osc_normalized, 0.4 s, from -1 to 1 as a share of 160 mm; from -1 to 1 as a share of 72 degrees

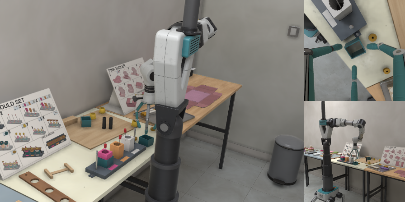R 232 -373 895, 0 1 -100, 32 -95 -1, 74, tips 0 -43 199, 38 22 200, -37 21 200. Base. Camera -386 1265 1705, 32 -88 -35, -92 -38 9

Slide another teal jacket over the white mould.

[-0.002, -0.010, -0.089, 0.000, 0.000, 0.000, 0.16, 0.000, 0.000, 0.000, 0.000, 0.000, 0.000, 0.000, 0.000, 0.000, -0.002, 0.000, 0.000]
